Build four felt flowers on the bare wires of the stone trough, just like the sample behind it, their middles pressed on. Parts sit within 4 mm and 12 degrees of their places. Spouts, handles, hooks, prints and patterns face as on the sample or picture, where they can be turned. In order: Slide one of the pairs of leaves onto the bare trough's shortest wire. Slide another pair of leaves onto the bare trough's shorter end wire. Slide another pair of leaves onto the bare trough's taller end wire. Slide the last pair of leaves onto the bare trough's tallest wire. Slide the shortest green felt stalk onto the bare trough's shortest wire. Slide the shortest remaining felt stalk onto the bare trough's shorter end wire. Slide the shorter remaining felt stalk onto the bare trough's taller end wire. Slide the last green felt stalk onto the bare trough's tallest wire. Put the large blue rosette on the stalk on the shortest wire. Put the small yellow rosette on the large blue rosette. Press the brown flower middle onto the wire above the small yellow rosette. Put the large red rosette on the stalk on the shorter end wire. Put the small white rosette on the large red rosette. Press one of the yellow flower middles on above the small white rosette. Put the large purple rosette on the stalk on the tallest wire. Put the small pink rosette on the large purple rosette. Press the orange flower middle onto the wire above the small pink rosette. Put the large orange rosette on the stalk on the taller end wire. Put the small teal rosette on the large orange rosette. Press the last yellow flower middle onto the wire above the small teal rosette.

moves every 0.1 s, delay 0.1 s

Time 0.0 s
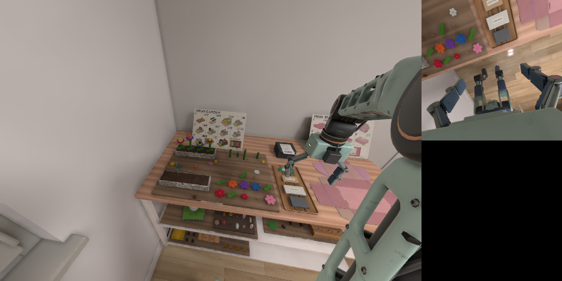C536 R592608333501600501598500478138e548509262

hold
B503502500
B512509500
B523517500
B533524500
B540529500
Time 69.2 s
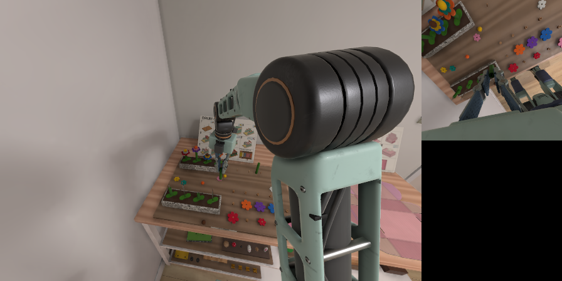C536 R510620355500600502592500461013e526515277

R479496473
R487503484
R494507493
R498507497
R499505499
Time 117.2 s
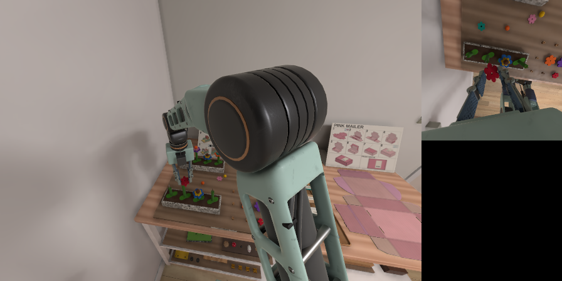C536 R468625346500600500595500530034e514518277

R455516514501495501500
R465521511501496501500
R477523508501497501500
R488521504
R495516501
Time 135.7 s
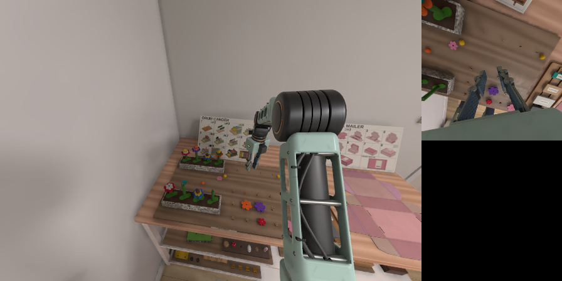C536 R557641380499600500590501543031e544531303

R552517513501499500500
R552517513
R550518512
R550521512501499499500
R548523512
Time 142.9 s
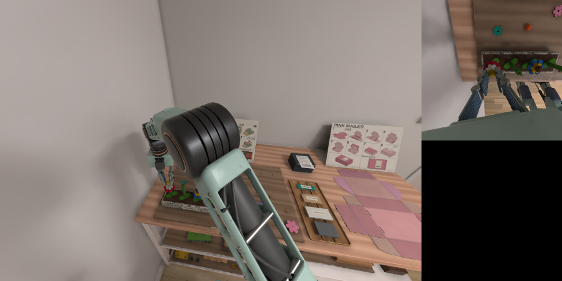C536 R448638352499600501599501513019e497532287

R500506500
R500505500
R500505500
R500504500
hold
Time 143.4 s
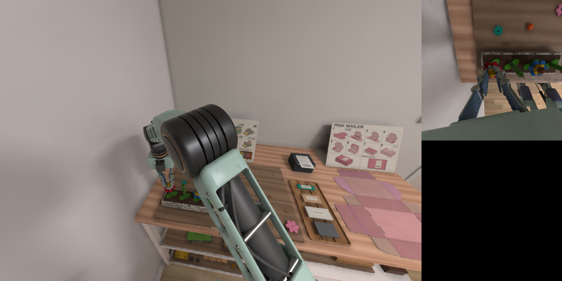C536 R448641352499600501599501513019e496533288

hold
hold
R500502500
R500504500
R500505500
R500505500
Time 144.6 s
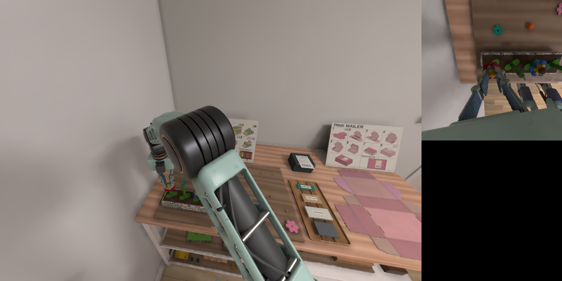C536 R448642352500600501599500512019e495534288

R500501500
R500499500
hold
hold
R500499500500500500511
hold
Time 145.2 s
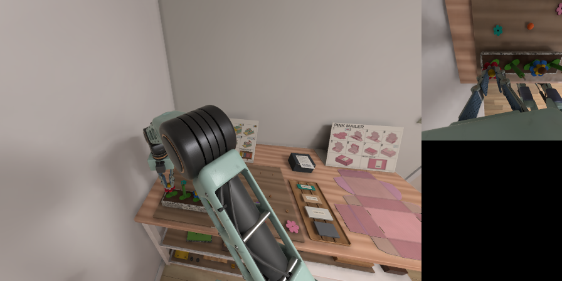C536 R448642352500600501599500512019e496533287

hold
hold
hold
hold
R500494500
R500486500
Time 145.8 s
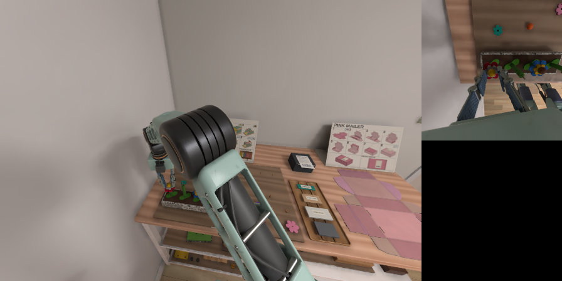C536 R448642352500600501599500512030e496533288

R504475500500499500500
R510467499500497500500
R524467498500492500500
R537474496499487500500
R548483496499484500500
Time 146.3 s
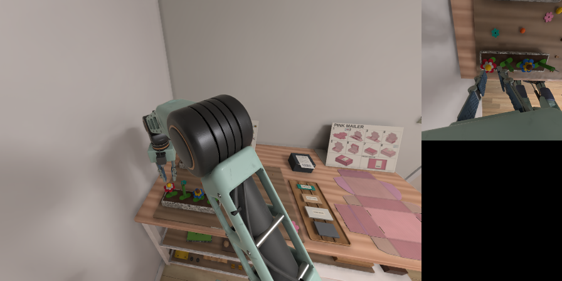C536 R453629351500600501598500518030e502527284

R552491495500482500532
R553497494500482500500e526483487
R553501495499482500500
R553505495499482499500
R552508495500482499500
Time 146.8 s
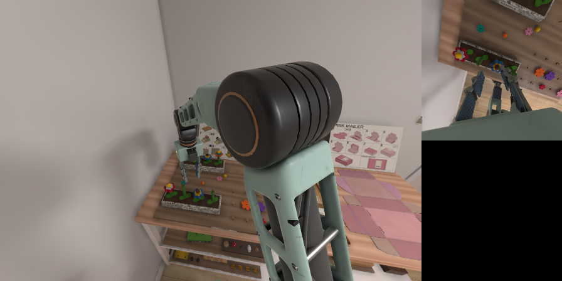C536 R481624349499600501587501549050e518517277

R552510494500482500500
R553511495499481500500
R551513495500482499500
R551515495500482499500
R551516495500483499500
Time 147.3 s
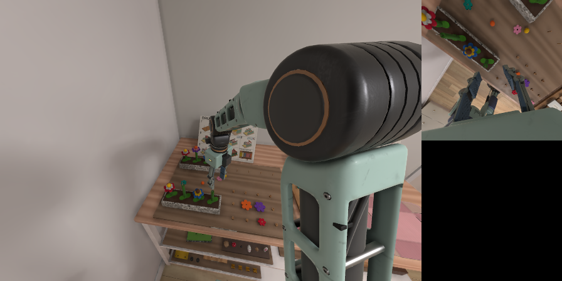C536 R510630347499600500566501575062e529513274

R551518496500483499500
R549520495500483500500
R548521495500483500500
R547523495500483499500
R546525495500484499500
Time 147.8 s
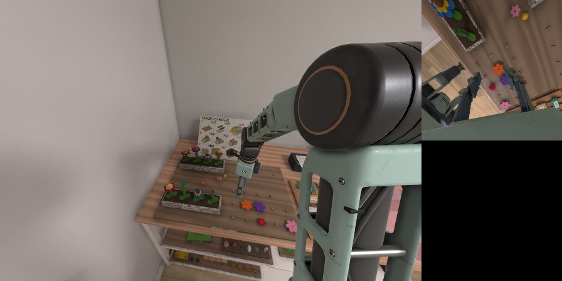C536 R537640345499600500538500592062e538514277

R544529496500485499500
R541531497500486500500
R531532497501489500500e514513520
R522531498501492499500e510513520
R510523499500496499500
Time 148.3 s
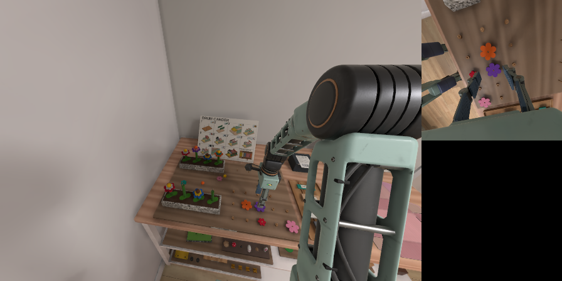C536 R560656343499600500512500599062e548519287

R504516500
R501509500
R500505500
R500502500
hold
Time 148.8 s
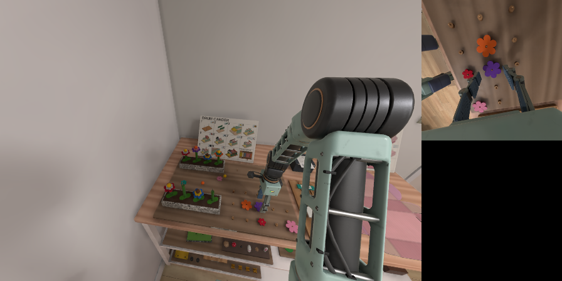C536 R563664343499600500509500600062e550523293

hold
hold
R500503500
R500506501
R499510501
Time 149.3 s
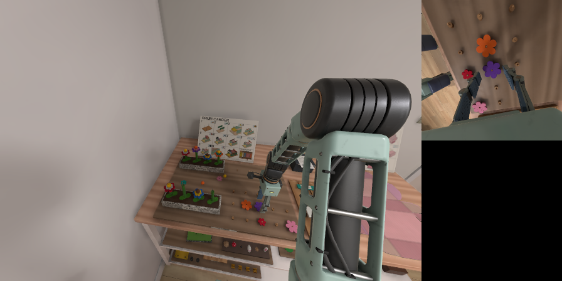C536 R563665343500600500509500600062e550523293

R499513500
R500511500
R500507500
hold
hold
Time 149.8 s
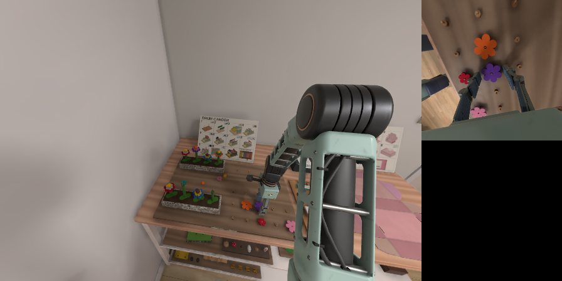C536 R563671343500600500509500600062e551526297

hold
R501500500500499500468
hold
R500500500
hold
hold
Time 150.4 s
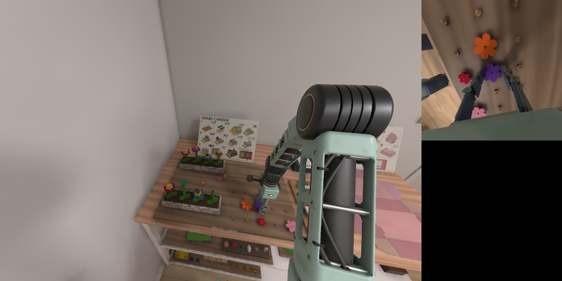C536 R563671343500600500508500600049e551526297

hold
hold
hold
hold
hold
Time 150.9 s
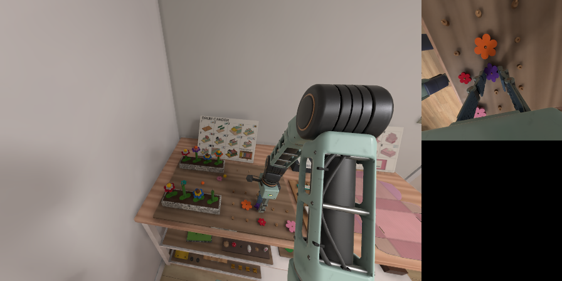C536 R563670343500600500508500600034e551526297

R500494500
R499486500500501500500
R494474500500502500500
R486465501500504500500
R475462502500508500500
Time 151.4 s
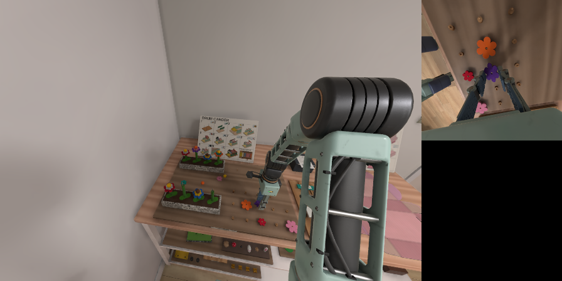C536 R561662343499600500510500599034e550523292

R465465503500512500500
R458468504499514500500
R456472504499514500500
R454475505500515500500
R452477504500516500500
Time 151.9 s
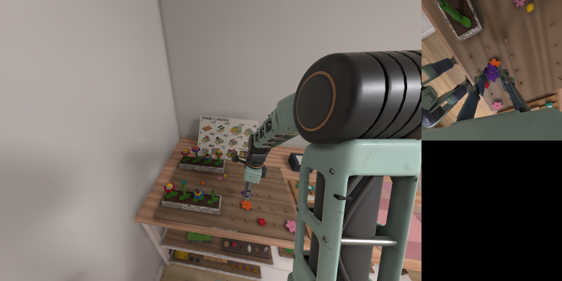C536 R540644344500600500533500594034e539515280

R452479504500516501500
R451481505499516501500
R450483505500516501500e482501496
R449484505500517500500
R449485504500517500500
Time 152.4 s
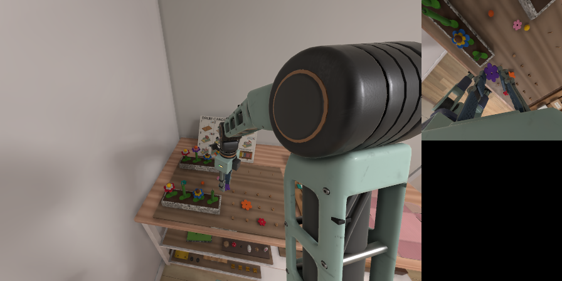C536 R513633346500600500560500580034e530513275

R450486505500517501500
R448488505500517501500
R448489505500517501500
R448492505500517501500
R450494505501516501500
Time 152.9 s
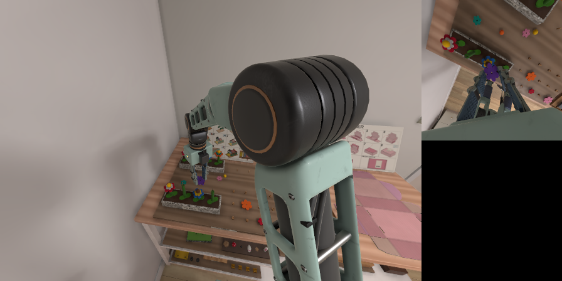C536 R484626348499600500582500557034e520516277

R457499504501514500500
R465504503500512500500
R479509502500507501500
R491510501500503501500
R498507500
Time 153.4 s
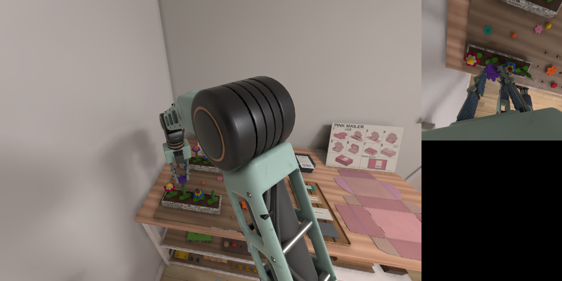C536 R466628349499600500592500539034e509522280

R500505500
hold
hold
hold
R500501500
R500503500
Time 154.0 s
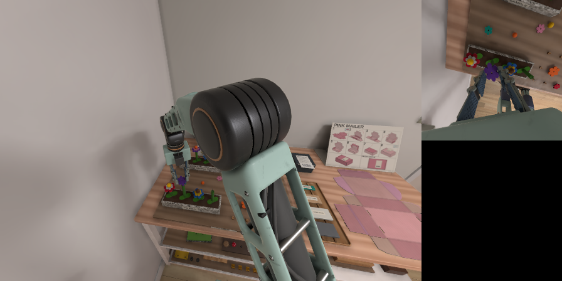C536 R466629350499600501592501538034e509522281

R500505500
R500505500
R500505500
R500505501
R500507501
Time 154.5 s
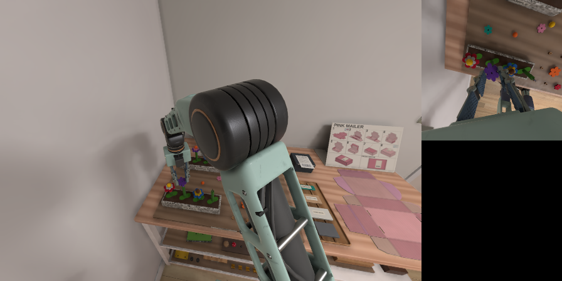C536 R466631350499600501592501538034e508523282

R500498501
hold
hold
hold
R499500501
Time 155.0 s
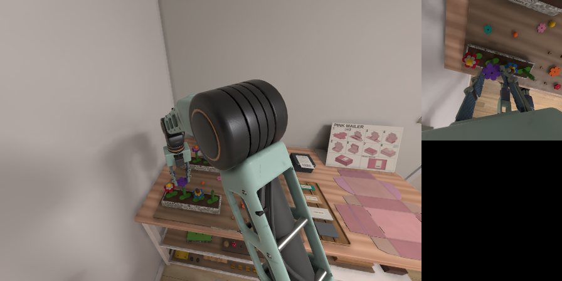C536 R466631350499600500592501538044e508523282

hold
R499499501
R499498501
R499497501
R499496501
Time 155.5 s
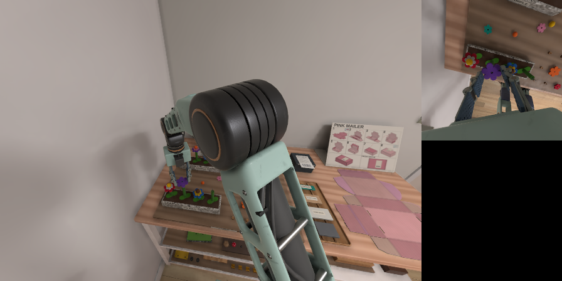C536 R466631349499600500592501538048e508523282

hold
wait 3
R500501501
R500503501
R500505501
R499507501
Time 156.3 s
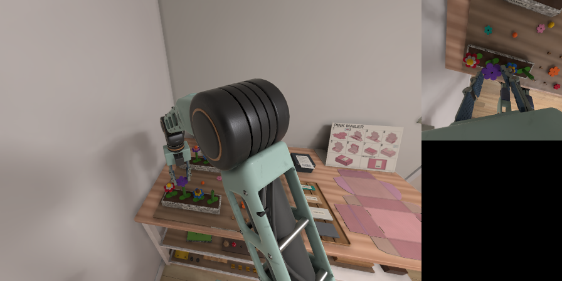C536 R466630350499600500592501538049e509523282

R499500501
hold
hold
hold
hold
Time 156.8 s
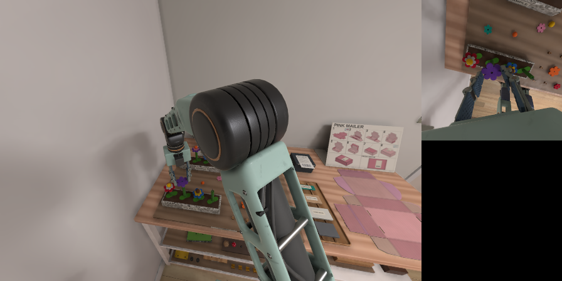C536 R466631349499600500592501538049e509523282

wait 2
R500500501
R501501500
R501503500
R501505500
R500506500
R500506500
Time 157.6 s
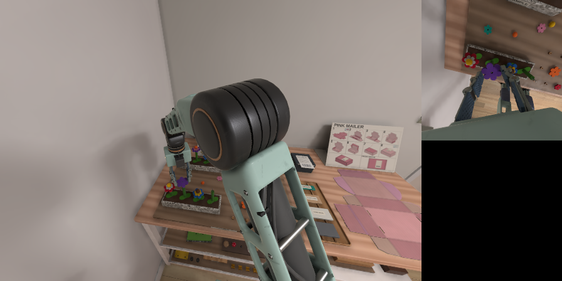C536 R466632349499600501592501538049e509523282

R500505500
R500505500
R500505500
R500505500
R500505500
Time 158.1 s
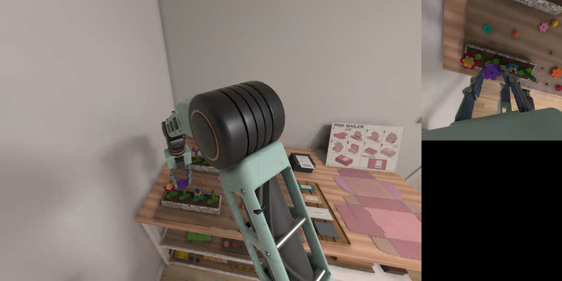C536 R466635349499600500592501538049e508523283

R500505500500500500511
hold
R500500501
hold
R500498500
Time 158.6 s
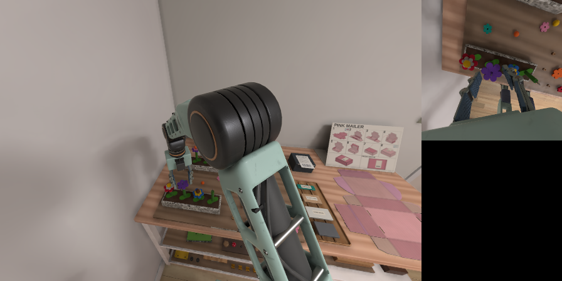C536 R466636349499600500592501538060e508524283

hold
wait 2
R500499500
R500494500
R500487500
R501480501500501500500
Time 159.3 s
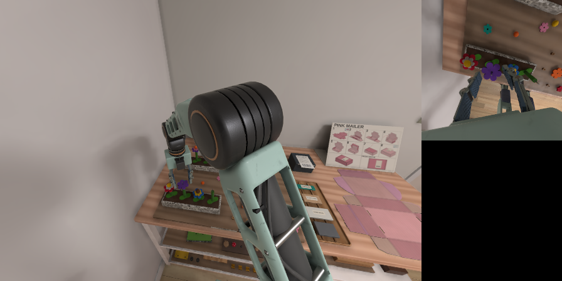C536 R466635349499600500592501538060e508523283

R505478504500502500500
R514485511500507500500
R523495519500512500484
R530506525500515500500
R534514528500517500500
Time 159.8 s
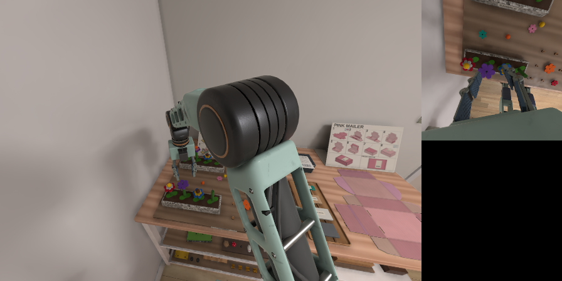C536 R472626354499600501596501529060e511522282

R536519529500518500500
R536522530500519500500
R536525529500519500500
R536527529500518499500
R534529528501517500500
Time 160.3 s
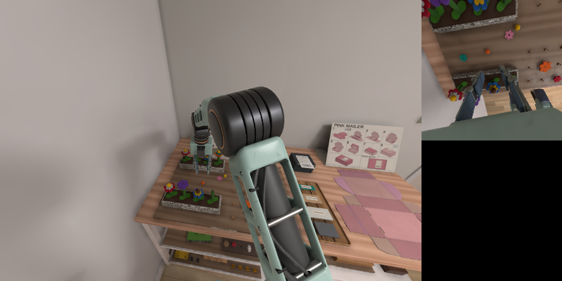C536 R491637370499600500600501495044e513528294

R533531528501517500500
R531533526501516500500
R529535524501515499500
R524534519500512499500
R516530513500508500500
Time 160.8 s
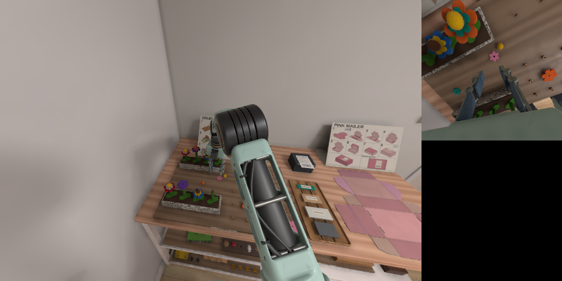C536 R508654385500600501593500465044e516541308

R508523507501504500500
R503516503501502500500
R500509500
R500505500
hold
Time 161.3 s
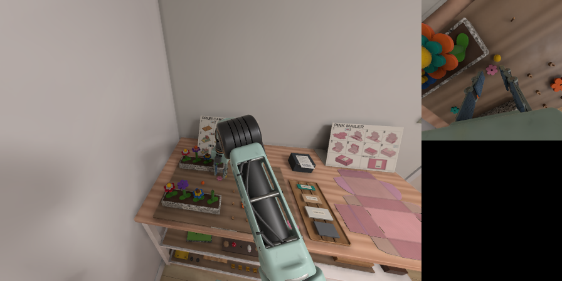C536 R513666389500600500590500457044e517549314

R500500500
hold
hold
R500503500
R500507499
R500511499
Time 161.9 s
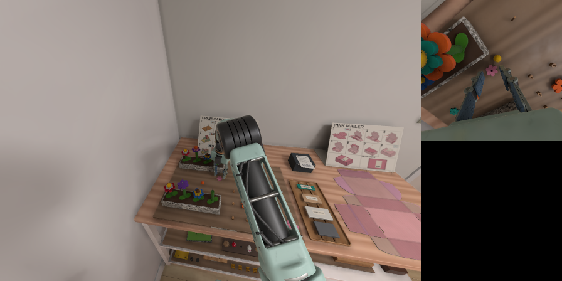C536 R513667389500600501590500457044e517550314

R500512500501500500500
R500510501
R500507500
hold
R500501500
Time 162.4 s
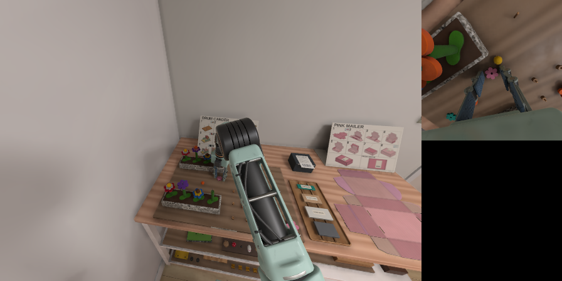C536 R513672389500600501590501457044e517552315

R500500500500500500475
hold
hold
hold
hold
hold
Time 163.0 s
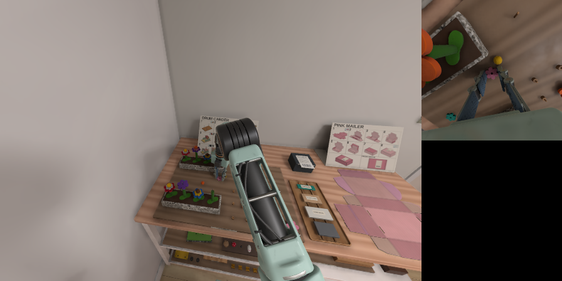C536 R513672389500600501590501457030e517552316

hold
hold
hold
R499494499
R497486498
